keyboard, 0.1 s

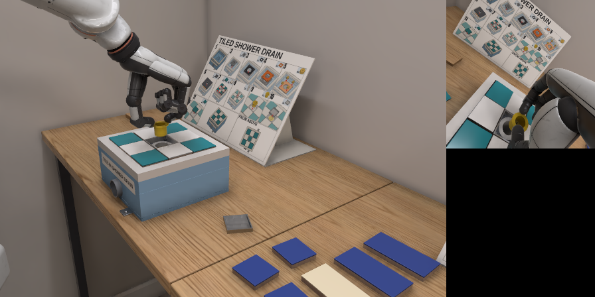R -135 342 881, 0 100 1, 81 0 58, 13, tips 25 41 155, 25 88 156, 9 62 94, -14 59 84, -30 58 76. Base. Camera 492, 0 41 91, 100 -1 0

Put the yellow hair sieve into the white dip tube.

> f2 x13
